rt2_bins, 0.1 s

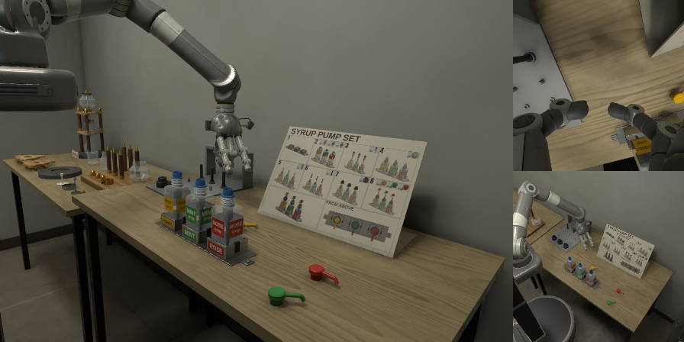R 595 105 126, -2 -5 -100, -13 -99 5, 26, tips 0 -26 158, 30 124 157, 0 23 160, -30 123 159. Base. Camera 88 -882 381, 52 82 -23, 85 -53 3

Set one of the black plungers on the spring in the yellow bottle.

0 136 145 125 128 127 124 211 128 128 128 128 128 128 128 128 128 128 128 128 128 128 128
